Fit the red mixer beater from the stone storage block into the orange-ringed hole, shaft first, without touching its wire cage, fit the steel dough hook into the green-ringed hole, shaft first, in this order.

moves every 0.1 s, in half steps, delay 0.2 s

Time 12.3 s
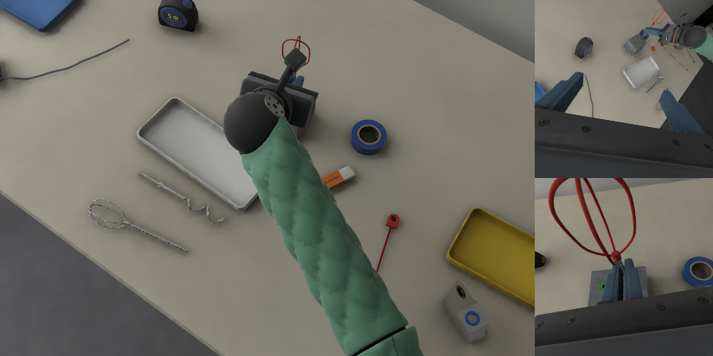C563 R511742424530557576593500464005e544723266 L396703450585552491508470405110e267748397

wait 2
R499510499e495504510
R500524500
R501532499
R501534499
R500526497
R500516497
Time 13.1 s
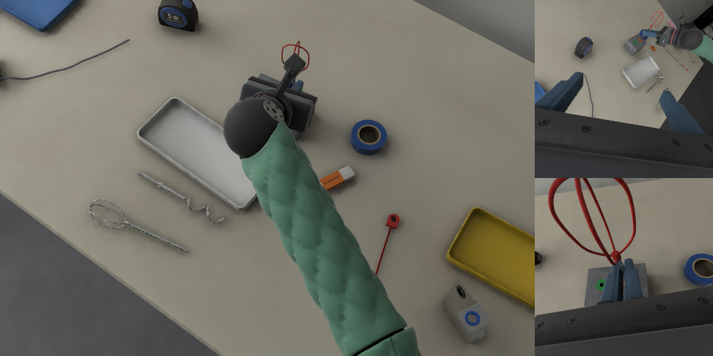C563 R511748424530557576593500464005e544725265 L396703450585552491508470405110e267748397

hold
hold
hold
hold
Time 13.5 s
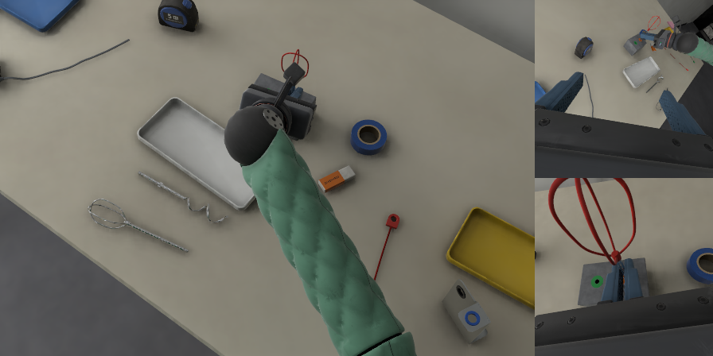C563 R510750424530557576593500464005e543727265 L396703450585552491508470405110e266748397

R501502499500500500520
hold
hold
hold
R496490490
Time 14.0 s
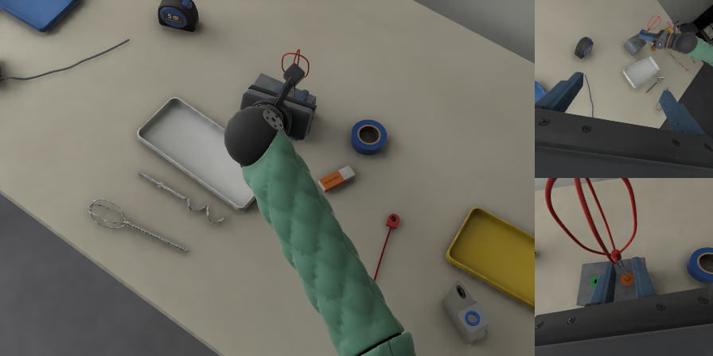C563 R511751424530557576593500464025e543727265 L396703450585552491508470405110e267748397

R491480476
R485470464500494500500
R480466456497482500500e515482466
R477466453497472500500e518472458
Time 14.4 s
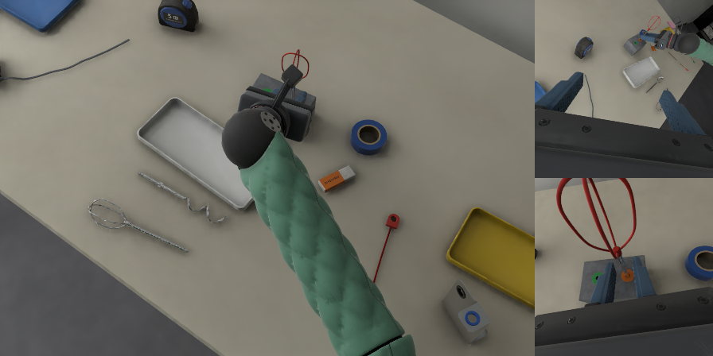C563 R509748420529557577594500465025e545726262 L396703450585552491508470405110e267748397

R472470452496466498500
R465474451496462498500
R460482452494460500500
R458488452494460500500
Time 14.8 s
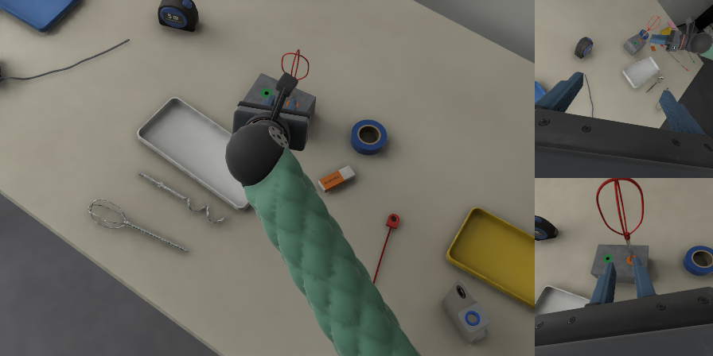C563 R503743411512559580599498487025e548720252 L396702450585552491508470405110e266748397

R453496453496460498500
R449504455496460498500e505490479
R446508457494460500500e505492482
R449510457494460500500e503496486
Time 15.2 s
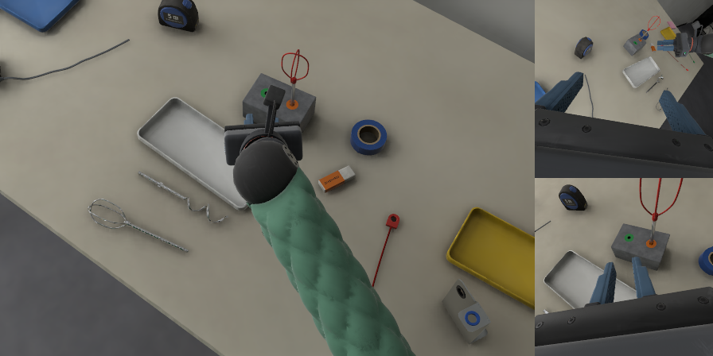C563 R493742402491562578599497515025e551717244 L397702450585552491508470405110e267748397

R448510456494460500500e502502490
R446510457496462498500e500504497
R446510457496460498500e500504500
R449512457494460500500e498508504
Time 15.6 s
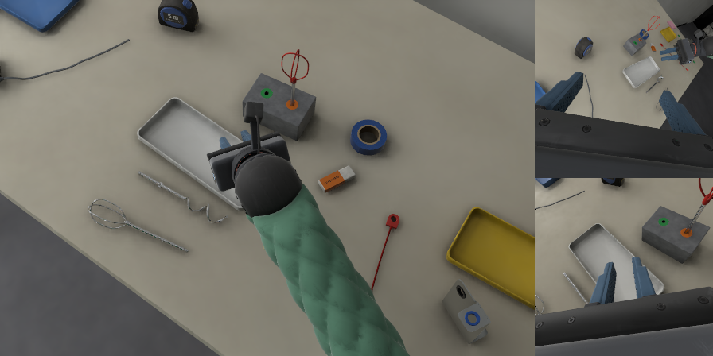C563 R483745393471565570591497541025e552716240 L397702450585552491508470405110e267748397

R450510456494460500500
R450514456494462500500
R449520457496460498500
R451526466496460498500
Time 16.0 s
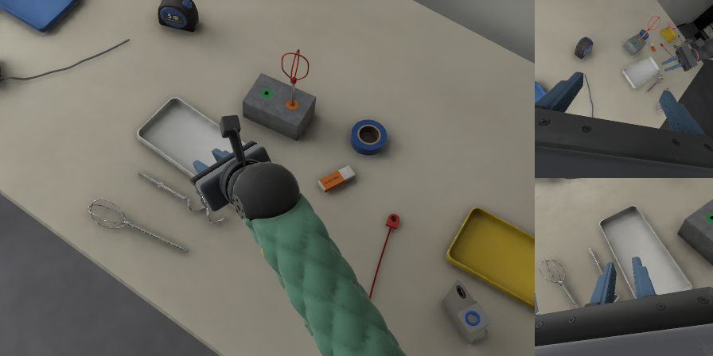C563 R472748385453567558576498564025e552717239 L396703450585552491508470405110e266748397

R460536478496462498500
R472542491494470500500
R482538498497480500500
R490526501
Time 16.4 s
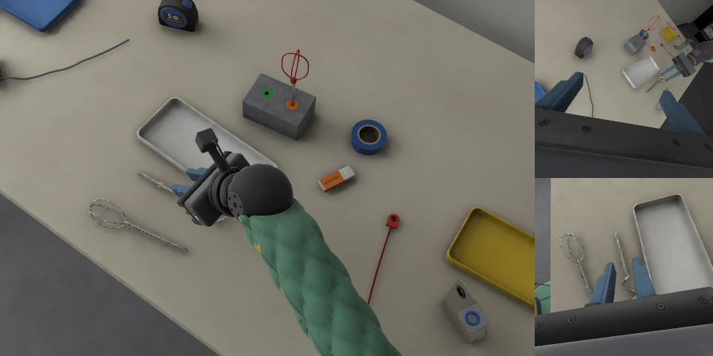C563 R464755380441569542557499582025e550722243 L396703450585552491508470405110e267748397

R496510498500498500500
R499500499
hold
hold
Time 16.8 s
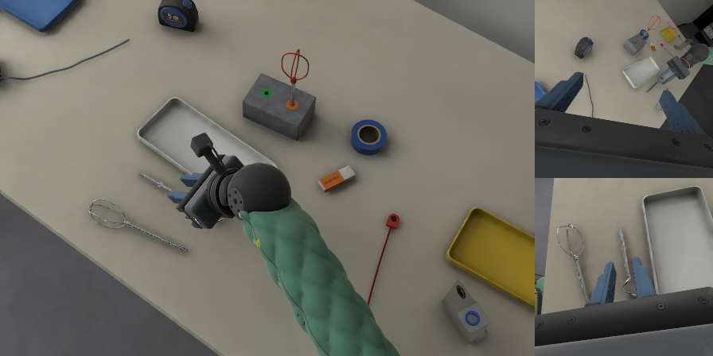C563 R463759380439569539554500584025e550724244 L396702450585552491508470405110e266748397

hold
R491508505500500500496e495504521
R486520511500500500493
R483526514
R487526510
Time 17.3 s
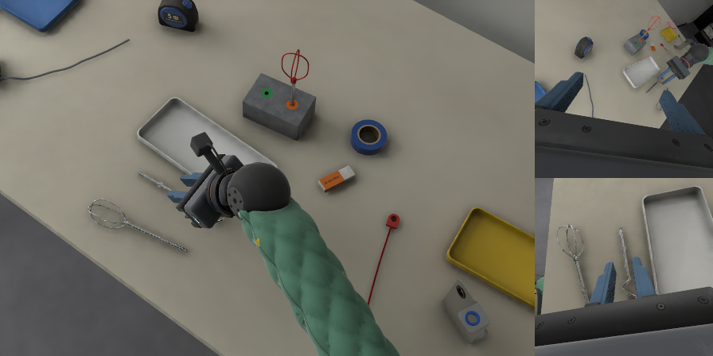C563 R461760382439569539554500584023e549725247 L396702450585552491508470405110e267748397

R490522504
R496518498
hold
R500502497
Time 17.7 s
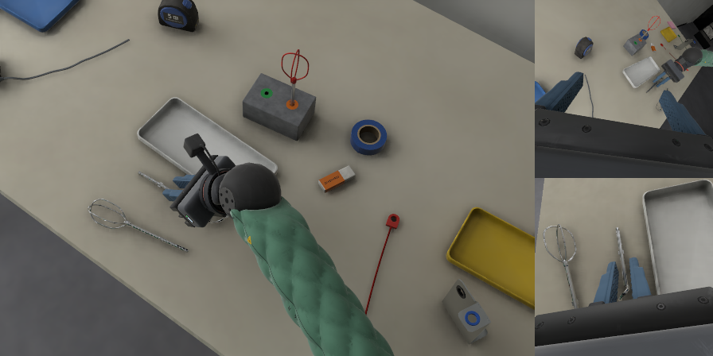C563 R459766384440570539554500584018e548727249 L397703450585552491508470405110e267748397

hold
R499498499500502500482
hold
R500498497
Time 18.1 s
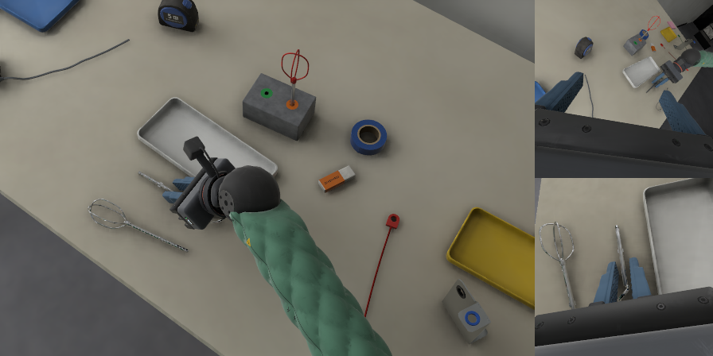C563 R459767384440570539554500584018e548727249 L396703450585552491508470405110e267748397

hold
hold
hold
R500490497501498499500
R500478497503500497500
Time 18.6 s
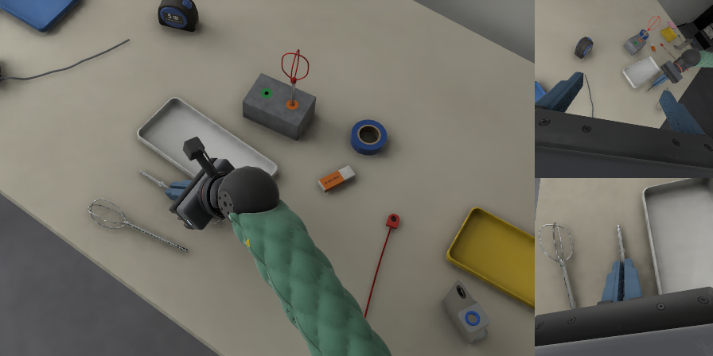C563 R459767384440569539555500584004e548727249 L396703450585552491508470405110e267748397

R501462499509500492500
R501454501520500484500
R503450503526500475500
R504452504528500471500e504468502
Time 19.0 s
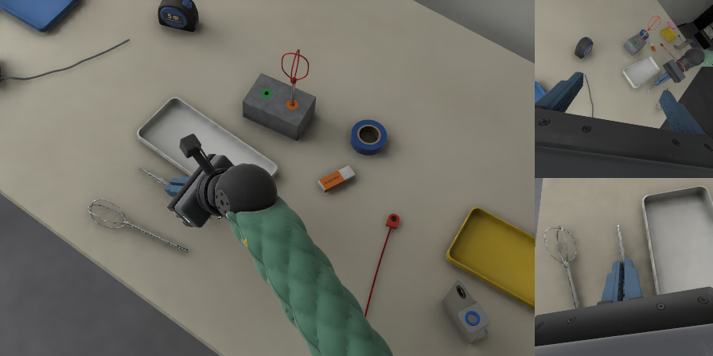C563 R459761384444570544554491584004e549724248 L397703450585552491508470405110e267748397

R510454510526500470500e503468506
R514458515524500470500e498472516
R516460520521500467500
R519466523519502465500
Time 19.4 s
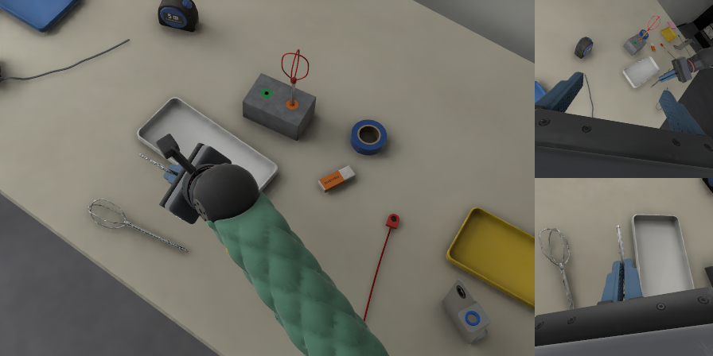C563 R461752386459571557549465580004e550717247 L396702450585552491508470405110e267748397

R522468526515500464500
R523470528514500462500
R523474530512500461500
R525480532510500461500
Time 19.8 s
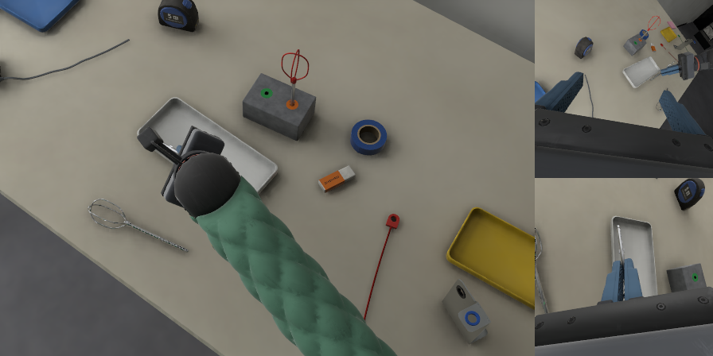C563 R465746392477572565537445574004e549712252 L396703450585552491508470405110e267748397

R526482533504500461500
R527480535501500460500e481466556
R529480533498500460500e481458553
R527480532496498460500e479464556
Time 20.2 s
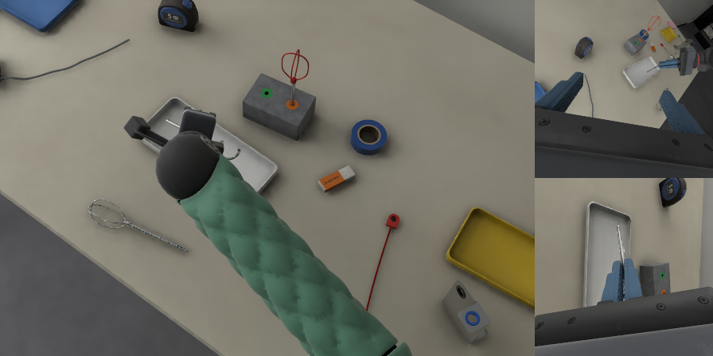C563 R471743399497573568520434572004e547706260 L396703450585552491508470405110e267748397

R527482532493498460500e476466559
R527478535490498460500
R527480532488500461500
R527478532487500463500
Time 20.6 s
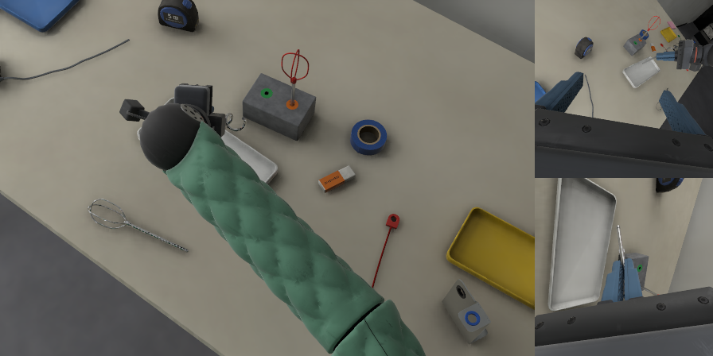C563 R476739407517574565500435576004e543697270 L396703450585552491508470405110e266748397

R527480532483498464500
R529480533480498467500
R529480533477498470500
R529480531475498471500
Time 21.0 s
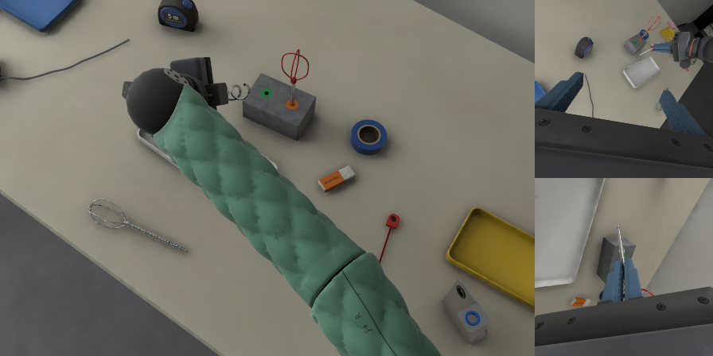C563 R482736414535575556483446583004e537688281 L396703450585552491508470405110e267748397

R530478532473498471500
R532482531470498474500
R534484531468498478500
R537490525467498479500
